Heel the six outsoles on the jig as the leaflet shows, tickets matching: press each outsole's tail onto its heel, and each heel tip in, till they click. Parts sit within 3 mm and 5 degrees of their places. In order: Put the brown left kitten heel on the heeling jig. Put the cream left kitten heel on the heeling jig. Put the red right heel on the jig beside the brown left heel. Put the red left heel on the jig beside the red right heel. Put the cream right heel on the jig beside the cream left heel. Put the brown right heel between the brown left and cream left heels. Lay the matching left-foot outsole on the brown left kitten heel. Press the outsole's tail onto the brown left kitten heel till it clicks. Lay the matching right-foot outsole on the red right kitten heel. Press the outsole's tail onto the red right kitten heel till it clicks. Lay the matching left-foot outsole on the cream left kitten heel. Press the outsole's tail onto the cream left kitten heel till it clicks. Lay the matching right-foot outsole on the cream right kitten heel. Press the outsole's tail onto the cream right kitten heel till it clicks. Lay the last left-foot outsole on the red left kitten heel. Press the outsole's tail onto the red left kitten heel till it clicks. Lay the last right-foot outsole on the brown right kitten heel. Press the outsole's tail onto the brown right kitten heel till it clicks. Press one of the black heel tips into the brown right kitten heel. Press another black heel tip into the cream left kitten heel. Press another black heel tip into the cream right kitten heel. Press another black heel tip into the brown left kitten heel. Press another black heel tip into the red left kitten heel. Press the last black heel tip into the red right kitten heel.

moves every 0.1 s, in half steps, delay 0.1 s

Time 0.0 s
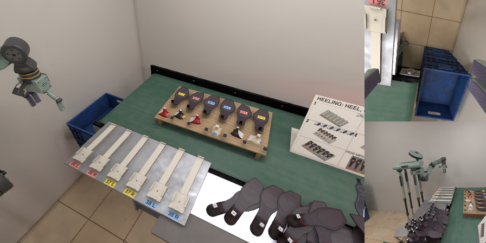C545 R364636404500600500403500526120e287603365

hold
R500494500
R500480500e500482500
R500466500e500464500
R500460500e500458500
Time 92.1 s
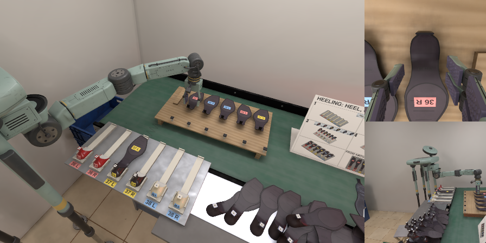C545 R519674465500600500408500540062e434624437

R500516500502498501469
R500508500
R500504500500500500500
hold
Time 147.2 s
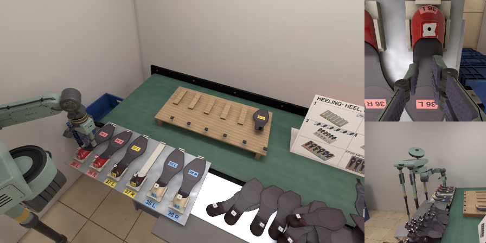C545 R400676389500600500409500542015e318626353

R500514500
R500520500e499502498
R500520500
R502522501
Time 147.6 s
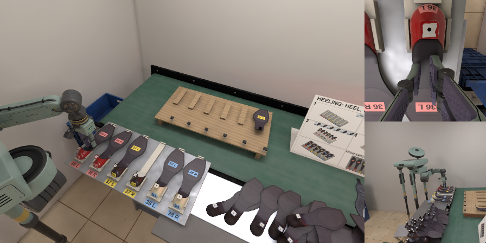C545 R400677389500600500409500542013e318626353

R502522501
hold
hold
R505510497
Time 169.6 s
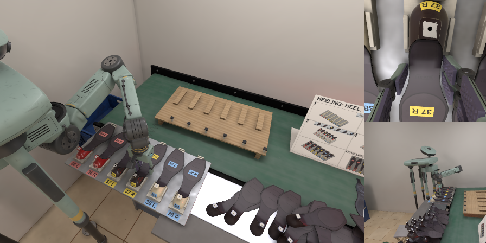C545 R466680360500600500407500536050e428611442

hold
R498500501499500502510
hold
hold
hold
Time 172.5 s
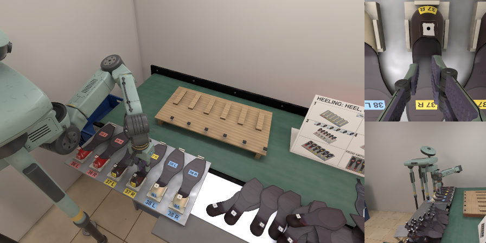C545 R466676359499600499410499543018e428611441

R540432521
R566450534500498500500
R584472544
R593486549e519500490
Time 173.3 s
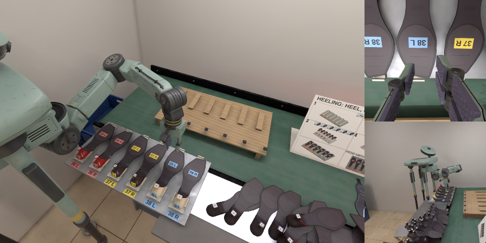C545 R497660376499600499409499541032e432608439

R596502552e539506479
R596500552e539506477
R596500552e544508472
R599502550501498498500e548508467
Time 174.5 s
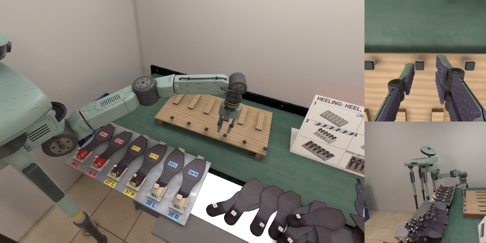C545 R556665406499600499408499539032e467617410

hold
hold
hold
R502516501
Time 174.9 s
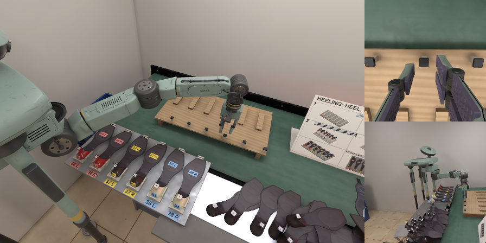C545 R558666407500600500408500539032e469618407

R504532501
R503534503
R502528501
R500520500
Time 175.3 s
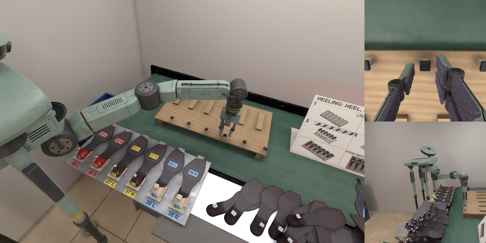C545 R558672408500600500408500539032e469621408

R500512500500500500477
R500506500
hold
hold
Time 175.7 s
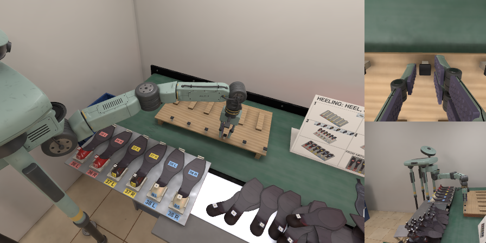C545 R558675407500600500408500539026e469623409

hold
R500500500
hold
hold
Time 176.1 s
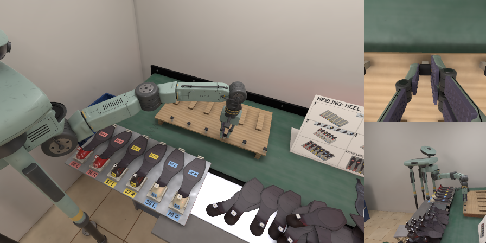C545 R558675407500600500408500539016e469623409

hold
R498474499
R493446496
R472434482e473456524
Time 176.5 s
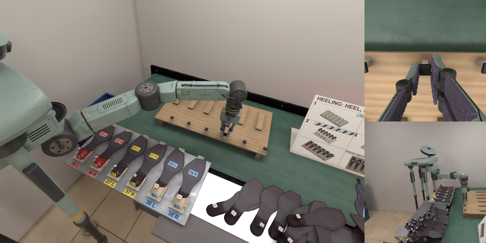C545 R558671407500600500408500539016e469622409

R446442468e456458551
R427456456e442468564
R418472450498502501500e445480560
R413486444e445484554
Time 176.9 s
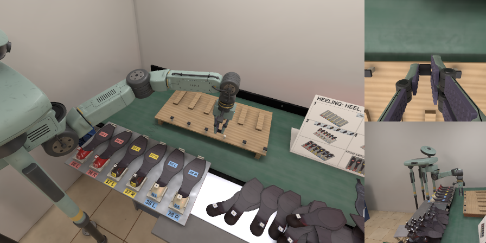C545 R548660401501600501408501539016e460613418

R411492444e449490547
R411498444e455490538
R411500444e457488532
R411500444499502502500
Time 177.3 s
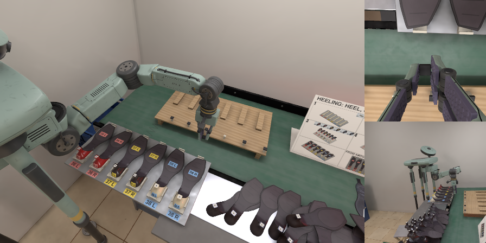C545 R526658388501600501408501540016e448610429

R411500446
R411500444
R411500444e471490515
R411502444497502503500e474488512
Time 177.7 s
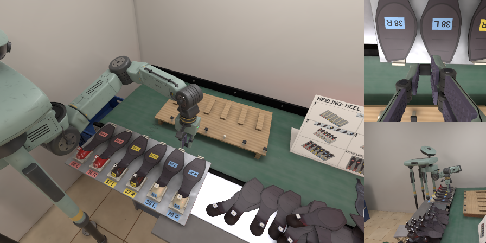C545 R507658376501600501409501541016e440608434

R411500444e479490509
R411500444e482488506
R411500444e487486501
R409500443e490484499
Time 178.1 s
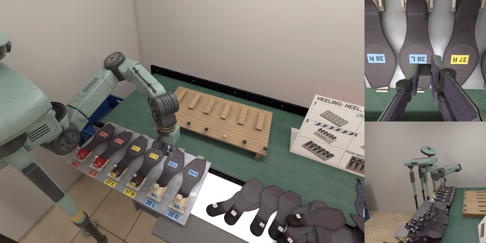C545 R490658365501600500409501541016e435605436

R409502443
R411504444499502502500
R417504447
R431506455
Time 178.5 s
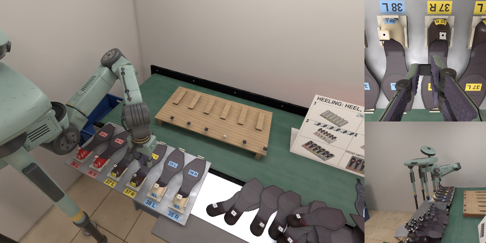C545 R470658353501600501409500542016e433601435

R450508469e517506492
R473506483e515514498
hold
hold
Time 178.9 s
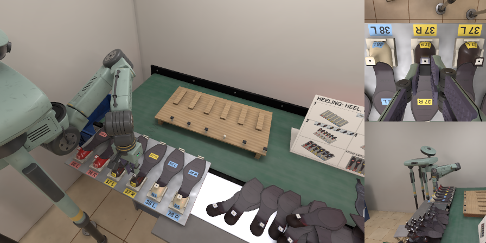C545 R459660346500600501409500542016e436601433

hold
R501508498
R501518498
R501520498
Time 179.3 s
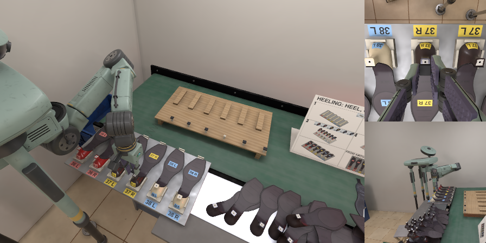C545 R459661346500600500409500542016e436601433

R500518500498500499500
R500514500
R500512500
R500510500
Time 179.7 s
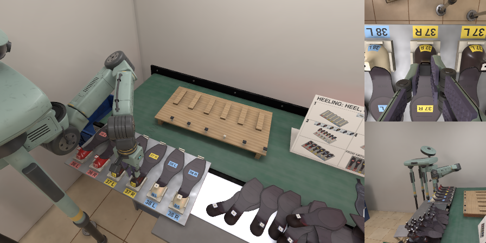C545 R459665346500600500409500542016e437603434

R500508500
hold
hold
hold
R500508500
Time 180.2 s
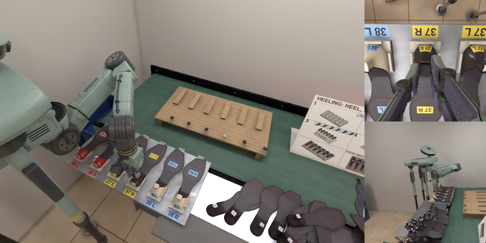C545 R459666346500600500409500542016e437603434

R500514500
R500516500
R500518500
R500516500
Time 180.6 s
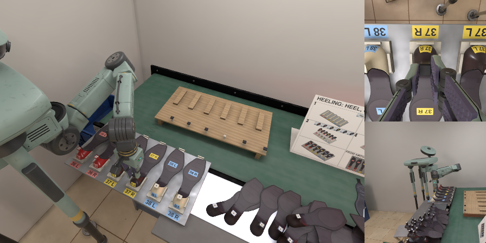C545 R459667346500600500409500542016e437604434

hold
hold
R498506499
R498500499500500500513
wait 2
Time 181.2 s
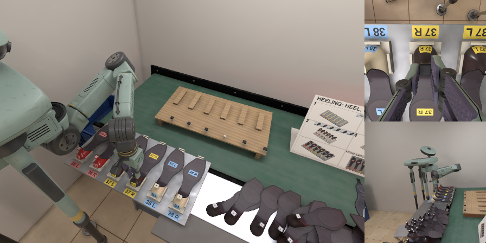C545 R459667346500600500409500542017e437604434

hold
R502496501
R509478506499500502503
R518462517
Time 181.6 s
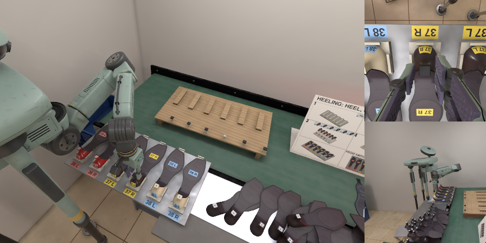C545 R459667346500600500409500542029e437604434

R539468539500498500500
R559480559500496500500
R571490570502494501500
R574496573
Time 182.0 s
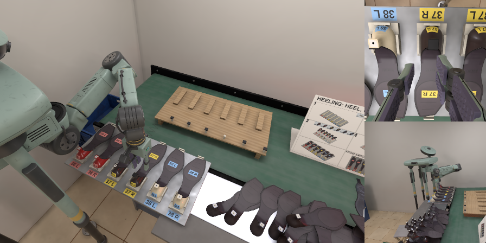C545 R466661352500600499409500541032e432605438

R572498572501496498500
R572500572501494498500e485512511
R574500573e495510505
R576500573502496499500e501510502
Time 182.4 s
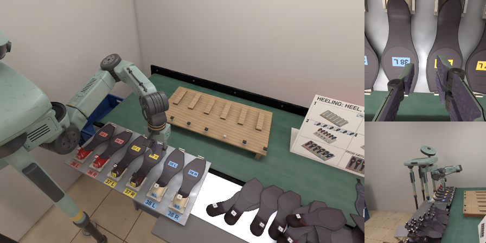C545 R481660368500600499407500538032e428610441

R573500571502494499500e506508500
R574500575e509506498
R574502575501496498500e514506495
R575502571501494498500
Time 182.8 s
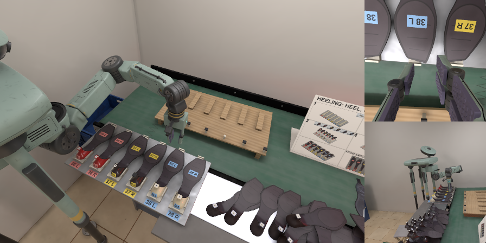C545 R498659384499600500406500535032e430612441

R575500571
R576500573502496499500
R573500571502496499500e534504482
R573500571502496499500e537496477
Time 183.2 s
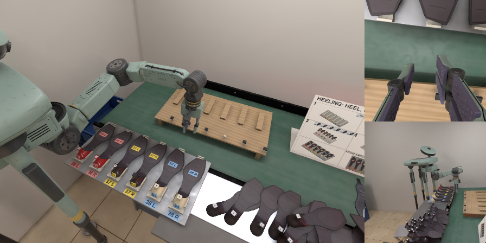C545 R516660402499600499405499531032e435614439

R576500572502494499500e542500472
R576502572e548504467
R575502571501496496500e553504462
R573502571501496496500e560504453
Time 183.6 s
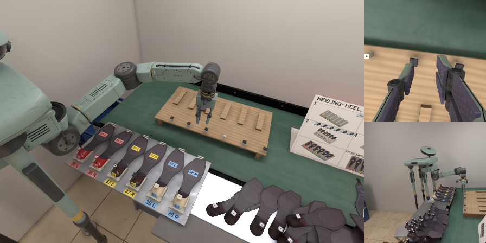C545 R532660418498600499404499528032e445615433

R558502554502496499500
R543504540
R524502519503498497500
hold
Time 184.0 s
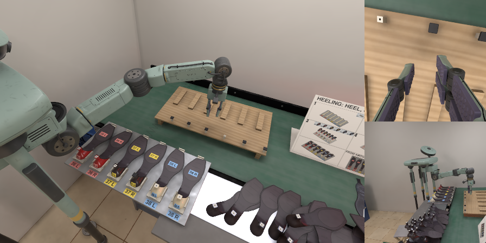C545 R544660431498600499403499525032e457616422

hold
hold
hold
hold
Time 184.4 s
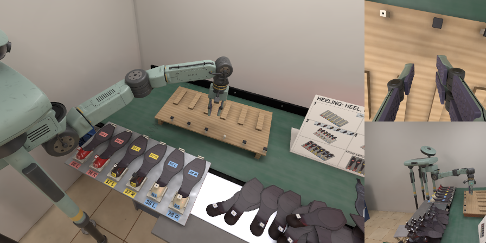C545 R545660431500600500403500525032e457616422

hold
R502500499
hold
hold
hold
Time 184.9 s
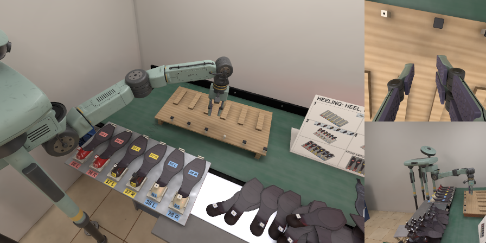C545 R546660431500600500403500525032e457616422

B501497497
B505490488
B510480476
B513472466
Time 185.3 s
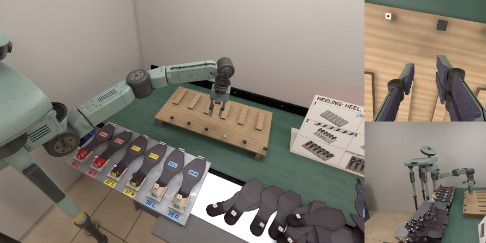C545 R549660428500600500403500526032e461616420

B514470462
R498498499 B514471463
B512477471
B507485482
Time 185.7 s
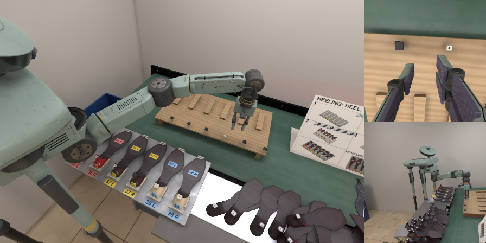C545 R571660408500600500406500535032e485616407

hold
hold
hold
hold
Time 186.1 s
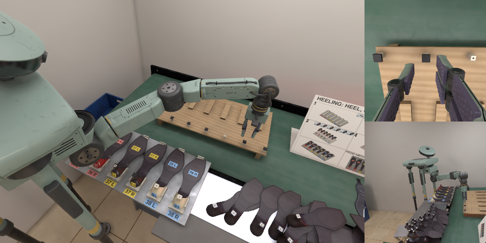C545 R581660397500600500408500539032e492616402

hold
hold
hold
hold
R500516500
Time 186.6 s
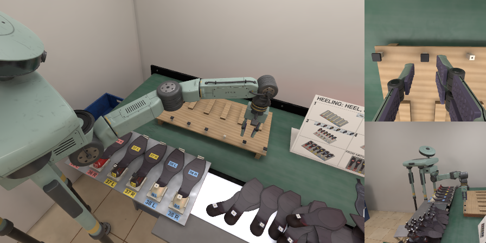C545 R580660398500600500408500539032e492616402

R500534500
R502546501
R501548502
R499542502
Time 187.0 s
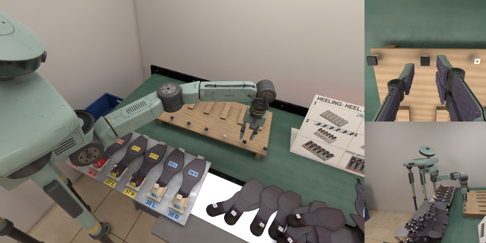C545 R581666398500600500408500539032e492619404

R500532500
R500520500
R500510500500500500476
R500506500
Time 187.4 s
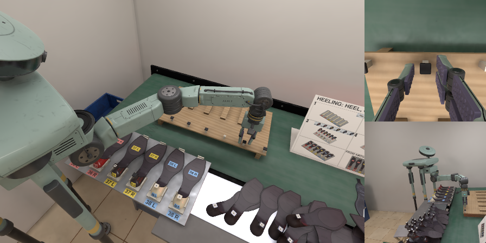C545 R581674398500600500408500539032e491623405

hold
hold
hold
hold
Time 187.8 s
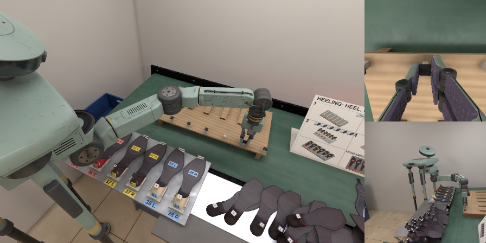C545 R581675398500600500408500539017e491624405

hold
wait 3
R499500502
hold
R498500501
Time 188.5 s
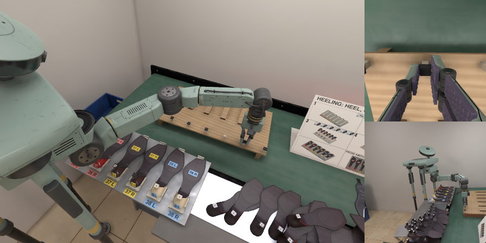C545 R581674398500600500408500539016e491624405

hold
hold
R498474499
R493448496e495466497
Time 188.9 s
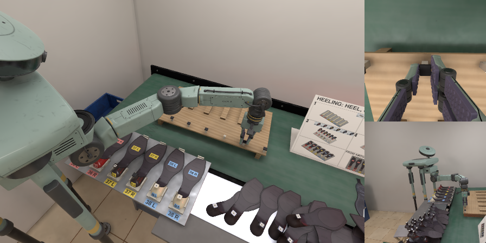C545 R581674398500600500408500539016e491624406

R470434482
R447438466
R429456457
R420474450499502502500
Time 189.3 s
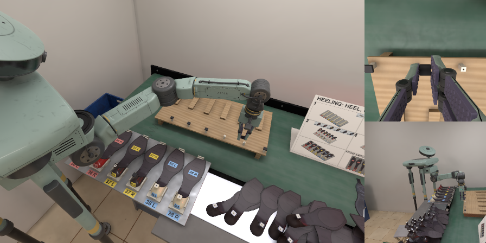C545 R574662394501600500408500539016e486617410

R413486444e451488545
R411492444e450486541
R409496443e454490535
R411500444e461496529
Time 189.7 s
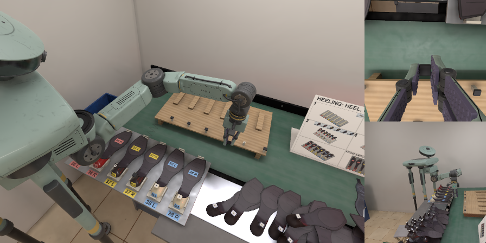C545 R553658381501600501408501540016e475613420

R411500444497502503500e465494524
R411500444
R411500444
R411500444
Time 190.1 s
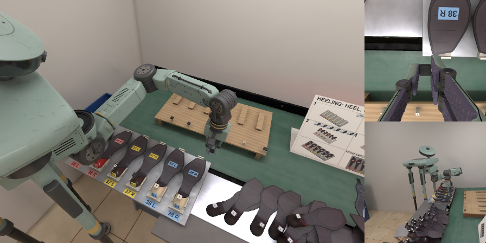C545 R536658371501600501409500541016e467612426

R413500444e479490509
R412500442499502502500e481486508
R412498442e486488505
R409500443e489488503
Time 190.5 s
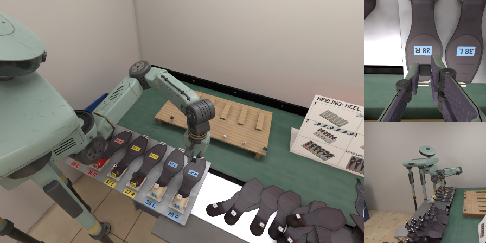C545 R514658357501600501409500541016e462610428

R411500444e494484498
R412500442
R412502442498502501500
R413504444
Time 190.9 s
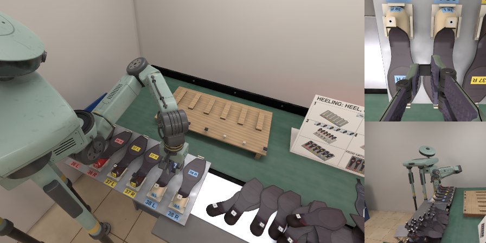C545 R498658346501600501409500541016e460606428

R429506455
R452508469
R473506483
hold
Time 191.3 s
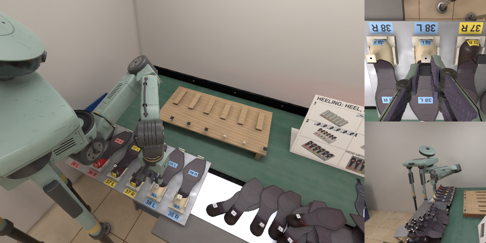C545 R482660337500600501409500542016e463602425

hold
hold
R501508498
R501518496
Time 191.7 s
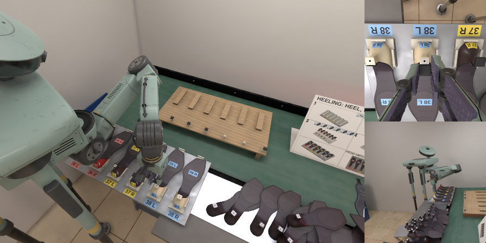C545 R481660336500600500409500542016e463602425

R501520498
R500518500
R500514500
R501512498
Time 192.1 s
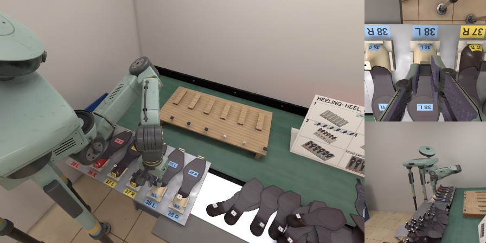C545 R481664336500600500409500542016e464604425

R500508500
R500506500
R500506500
hold
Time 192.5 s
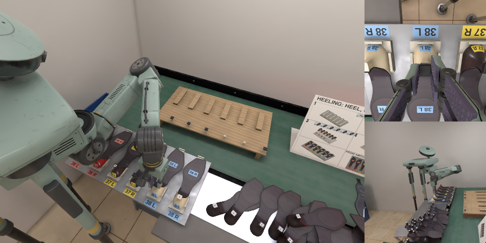C545 R481665336500600500409500542016e464604425

hold
R500508500
R500514500
R500516500
R500518500
